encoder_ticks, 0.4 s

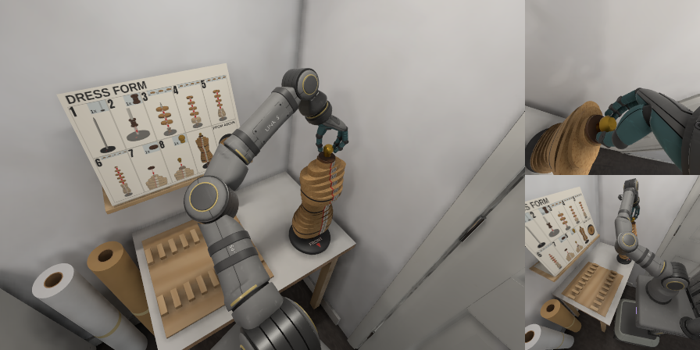R joints 8 73 -116 79 57 86 30, 262 -426 425, 1 0 -100, -62 -79 -1, 27, tips 12 16 104, 20 55 105, 6 56 106. Torso joints 551. Base. Camera -1 98 830, 52 -52 -67, -71 -71 0
2134,2881,731,2943,2698,3032,2394,27,12,16,104,20,55,105,6,56,106,551,0,0,2048

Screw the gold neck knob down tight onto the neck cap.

2039,2676,823,3124,2846,2833,1723,31,12,17,104,20,61,105,6,62,105,551,0,0,2048
